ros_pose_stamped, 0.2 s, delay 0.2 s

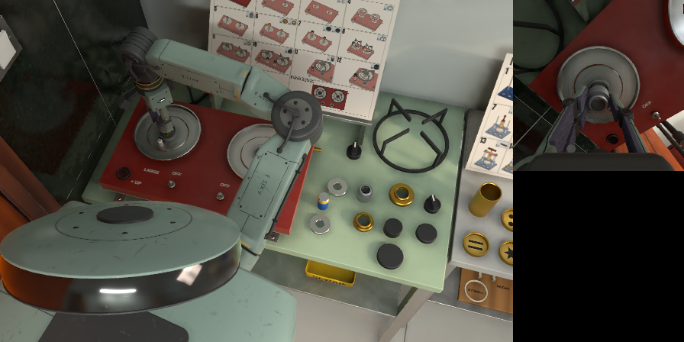R 592 320 885, 0 0 -100, -53 -85 0, 36. Base. Camera 32 -237 1918, 43 24 -87, 41 -91 -5
pose: {position: {x: 0.5917, y: 0.3203, z: 0.8852}, orientation: {x: 0.961, y: -0.277, z: -0.001, w: 0.000}}
gripper: {position: 0.0359}
base: {forward: 0.0000, left: 0.0000, turn_left: 0.000}

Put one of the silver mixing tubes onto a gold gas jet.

pose: {position: {x: 0.5912, y: 0.3204, z: 0.8652}, orientation: {x: 0.961, y: -0.277, z: -0.001, w: 0.000}}
gripper: {position: 0.0000}
base: {forward: -0.0001, left: -0.0002, turn_left: 0.000}
